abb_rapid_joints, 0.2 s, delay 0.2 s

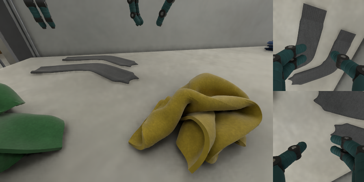R joints 117 44 -66 88 92 -98 5, 542 -38 958, 8 1 -100, 42 91 4, 45, tips 0 -31 146, 12 30 147, -12 31 147. L joints 105 76 -61 95 -90 95 72, 574 287 956, 17 4 -98, 87 46 17, 45, tips 0 32 146, 12 -30 147, -12 -31 147. Torso joints 386. Base. Head 0 32. Camera 185 0 931, 85 0 -53, 0 -100 0
T_ROB_R: MoveAbsJ [117.4,44.0,-66.2,87.9,92.3,-98.3,4.9], vmax, fine, tool0;
T_ROB_R: g_MoveTo 44.9;
T_ROB_R: Set_thumb [0.0,-31.5,146.0];
T_ROB_R: Set_index [11.5,30.4,146.6];
T_ROB_R: Set_middle [-11.5,30.7,146.5];
T_ROB_L: MoveAbsJ [105.3,75.8,-61.1,95.4,-90.2,94.6,72.1], vmax, fine, tool0;
T_ROB_L: g_MoveTo 45.1;
T_ROB_L: Set_thumb [0.0,31.6,145.8];
T_ROB_L: Set_index [11.5,-30.5,146.9];
T_ROB_L: Set_middle [-11.5,-30.6,146.9];
Set_torso [386.1];
Set_base [0.0,0.0,0.0];
Set_head [-0.1,32.1];

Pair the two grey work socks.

T_ROB_R: MoveAbsJ [118.0,40.5,-68.6,82.7,91.5,-96.5,7.1], vmax, fine, tool0;
T_ROB_R: Set_thumb [0.0,-31.0,145.9];
T_ROB_R: Set_index [11.5,30.8,146.5];
T_ROB_L: MoveAbsJ [104.5,74.2,-61.8,90.9,-91.6,93.4,85.6], vmax, fine, tool0;
T_ROB_L: g_MoveTo 44.6;
T_ROB_L: Set_thumb [0.0,31.2,145.7];
T_ROB_L: Set_index [11.5,-30.0,146.9];
T_ROB_L: Set_middle [-11.5,-30.1,146.9];
Set_base [-0.1,0.0,0.0];
